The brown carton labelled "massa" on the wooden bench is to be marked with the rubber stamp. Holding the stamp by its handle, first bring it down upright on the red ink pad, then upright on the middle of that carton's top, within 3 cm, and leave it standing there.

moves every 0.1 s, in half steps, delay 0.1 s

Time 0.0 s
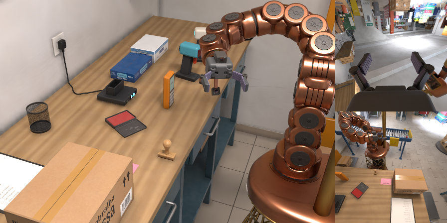C534 R541632478510507401599502510096e587611561

hold
R493510506503500503500
R480526518508502506500
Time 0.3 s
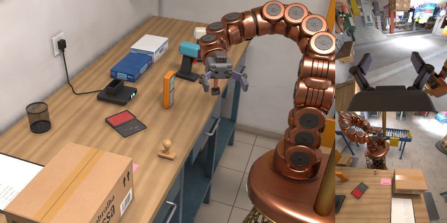C534 R541632478510507401599503510096e587611561

R466546533524506516500
R456564542545508530500
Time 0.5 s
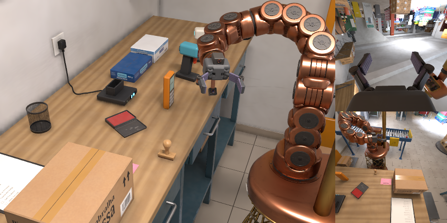C534 R538636480509512401599505510096e586611562

R450580548563508542500
R448590551572506545500
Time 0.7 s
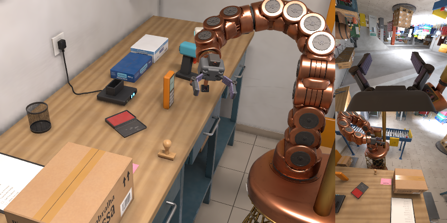C534 R533643485503530405598516509096e585607560

R449592553576502546500
R451594552580498543500
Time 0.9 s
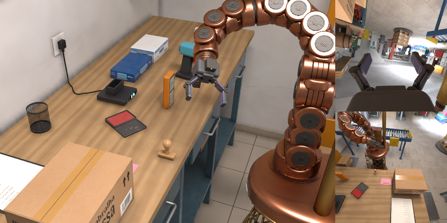C534 R528653491495554416595529513096e586601555

R451594552582494538500
R453594552584490535480
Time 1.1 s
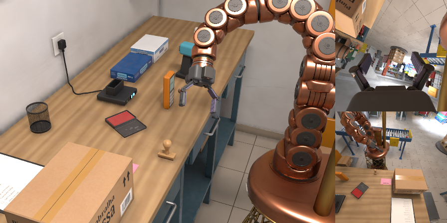C534 R523663496488574434589538525096e585596546

R456594549584488529500
R460594548585486525500
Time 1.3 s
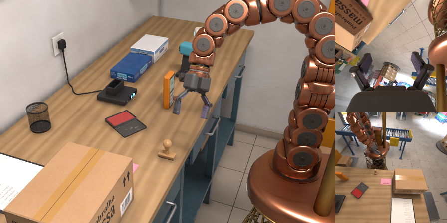C534 R517673501481588457583538540094e584592535

R462590547583486519500e467510355
R467582543577486514500e462528359
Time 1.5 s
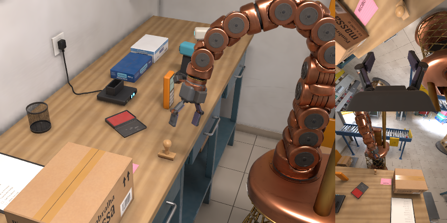C534 R513683506475595483578530555079e580591521

R471574536567488509500e459542364
R473564529558490506500e460550374
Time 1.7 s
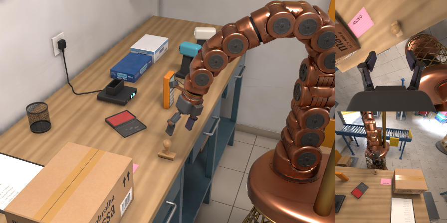C534 R510692510472596507574517565076e576593508

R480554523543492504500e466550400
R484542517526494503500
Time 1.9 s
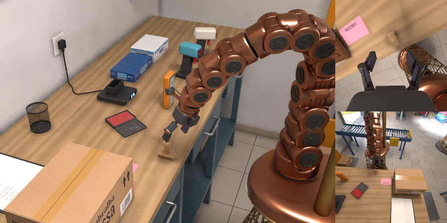C534 R507698513471593524571505570076e571598495

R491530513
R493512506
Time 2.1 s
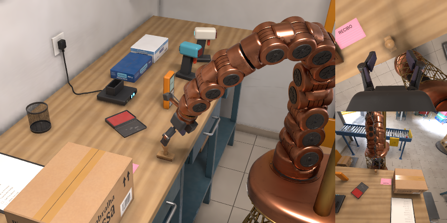C534 R506703515470591530570500571076e568603488

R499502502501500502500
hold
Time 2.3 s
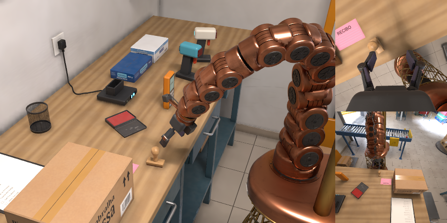C534 R505703515470591530570500571076e566604487

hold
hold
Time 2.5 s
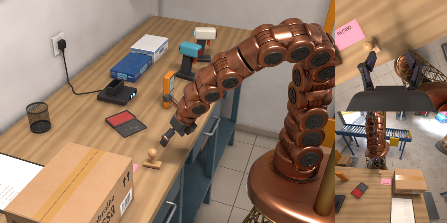C534 R505703515469590530570500571076e566604487

R488498487500498500500
R475494472500496500500
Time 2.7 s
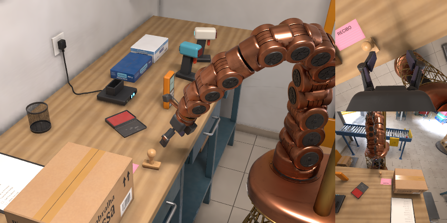C534 R505703515469590530570500571076e567604487

R466492458500492500500
R463490453500488500500
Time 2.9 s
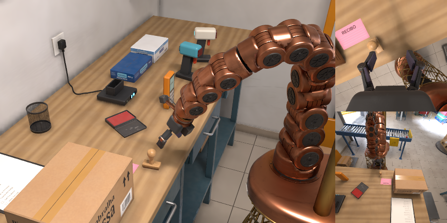C534 R502702511469590529569500573076e565604486

R462494457501488502500
R464498465501490502500
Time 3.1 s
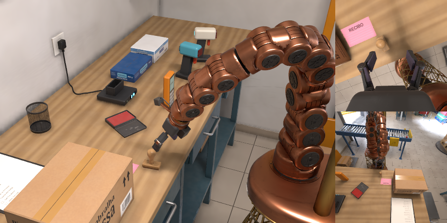C534 R498702506468590528565500576076e563605483

R472508477
R483514491500496500500
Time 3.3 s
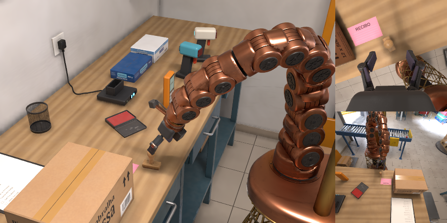C534 R494702502466590528563500578076e561605481

R492512500
hold
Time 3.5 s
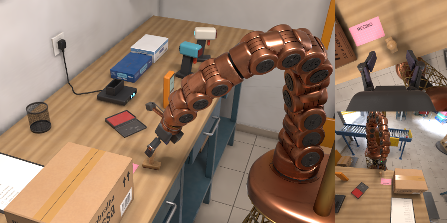C534 R493703502466590528562499578076e559606480

hold
hold
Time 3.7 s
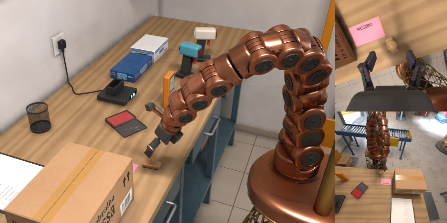C534 R492703502466590527562500578076e559607481

R490518509
R481536520500498500500
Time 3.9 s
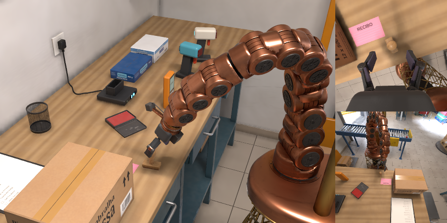C534 R492704502466590527562500578076e559607481

R476546526
R480544523498498501476
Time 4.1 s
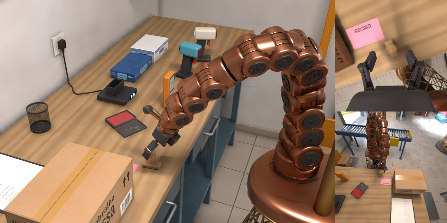C534 R490709505466590527562499579076e555609482

R484538517
R489528512
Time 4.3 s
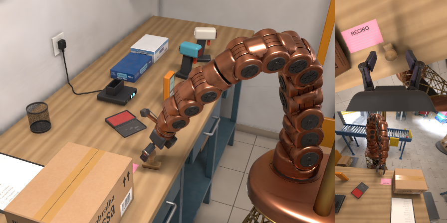C534 R488713507466590527561500579072e551612483

R493516506
hold
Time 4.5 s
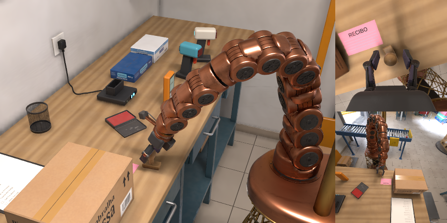C534 R487716508466590526561500579056e548614484

hold
R500500500501500502460
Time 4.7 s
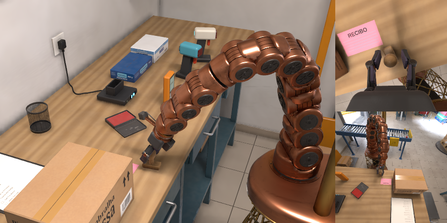C534 R486716508466590526561500579052e548614484

R500500500500500500460
R502500499500500500460
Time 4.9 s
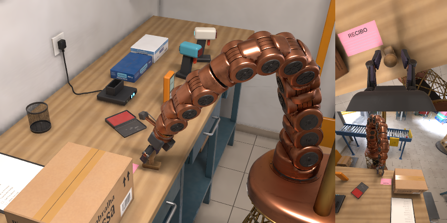C534 R486716508465590526561500579050e548615484

R500500500500500500460
R500500500500500500461
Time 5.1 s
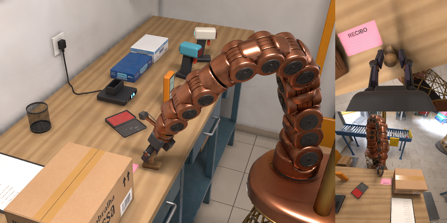C534 R487716508465590526561500579035e548614484

hold
hold
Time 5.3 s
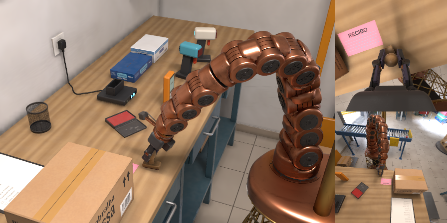C534 R486716508465590526561500579029e548614484

hold
hold
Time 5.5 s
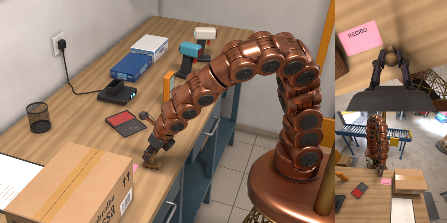C534 R486716508465590526561500579029e548614484

hold
R497480509
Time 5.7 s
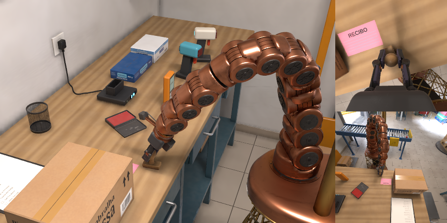C534 R486716508465590526561500579028e548614484

R492460521500498500500
R480450544500490500500
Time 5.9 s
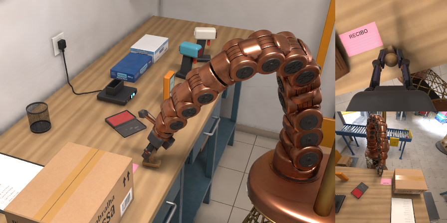C534 R486713509465590526561500579028e548614485

R465452565500480500500
R456460582500472500500
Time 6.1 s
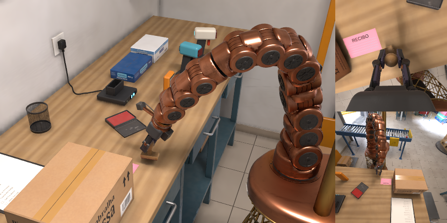C534 R484708514465590524557500582028e549610490

R454468591501466502500
R453478594501464502500
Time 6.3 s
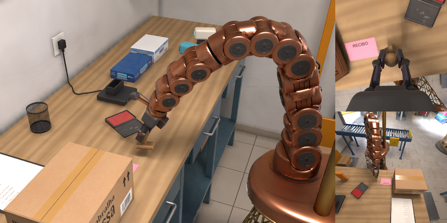C534 R478704523462591520548500588028e547607502

R453484595501464502500
R452490596501466502500
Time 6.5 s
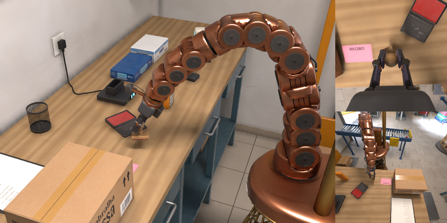C534 R474702533460591514535501594028e546606516

R452494596501464504500
R450498597501464504500
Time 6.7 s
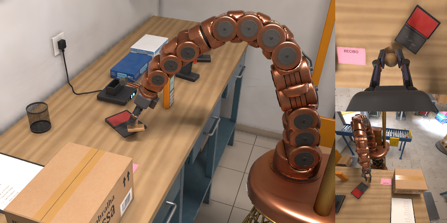C534 R469701544459591509523501597028e544608531

R453508595502466501500
R454514589502468501500
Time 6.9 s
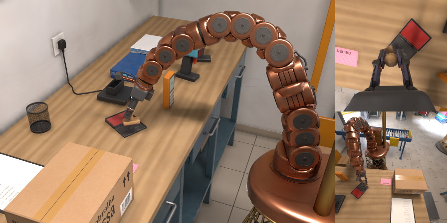C534 R463701554457590503510502599028e543613544

R460518581503470503500
R466526567503478503500
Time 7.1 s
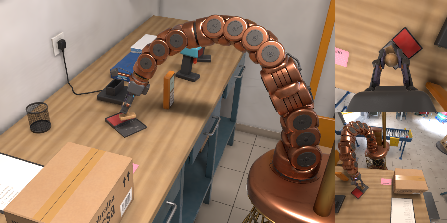C534 R459703564457590497498502600028e540619553

R469528551505488503500
R478530530504494501500
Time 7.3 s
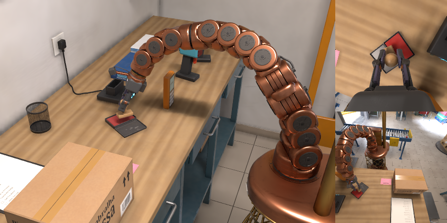C534 R456706571457590495491502600028e537626557

R486528515
R493516504
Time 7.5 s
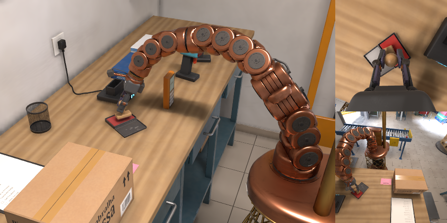C534 R454709574457590495489501599028e534630558

hold
hold
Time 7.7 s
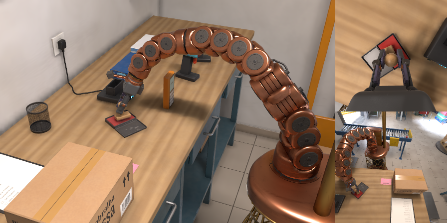C534 R454711574457590495489500599028e533631558

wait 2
R498500501
R495500506
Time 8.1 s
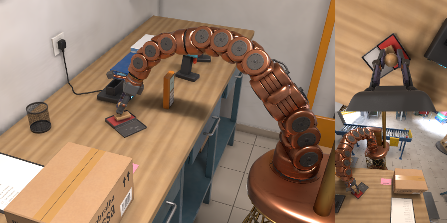C534 R454711574457590495489500599028e533631558

R496502507
R496504507
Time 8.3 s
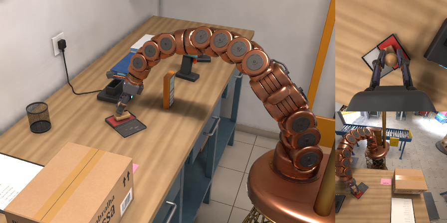C534 R453711575457590495489500599028e533632558

R495506506
R497508503
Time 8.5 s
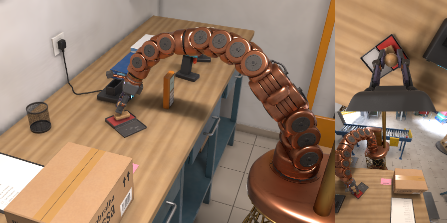C534 R453711575457590495489500599028e532632558

R499510502
R501510502
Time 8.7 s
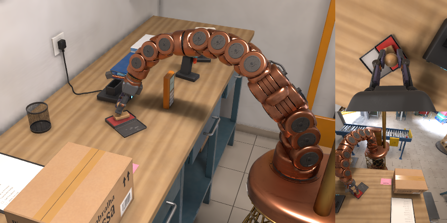C534 R452712576457590495489500599028e531633558

R501512502
R500500500
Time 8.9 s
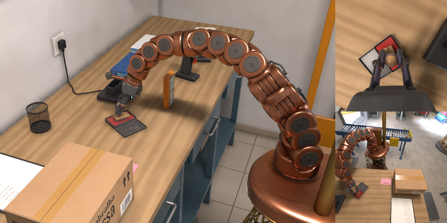C534 R452713576456590495489500599028e531633558

hold
hold
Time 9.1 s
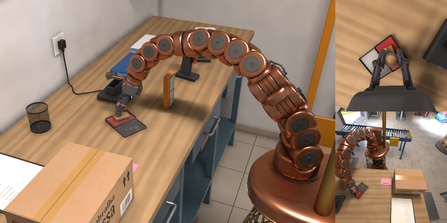C534 R452712576457590495489500599028e531633558

hold
hold
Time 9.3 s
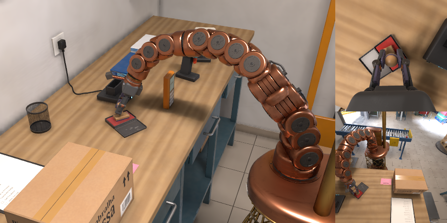C534 R452712576457590495489500599028e531633558

hold
R499476498
R500450494
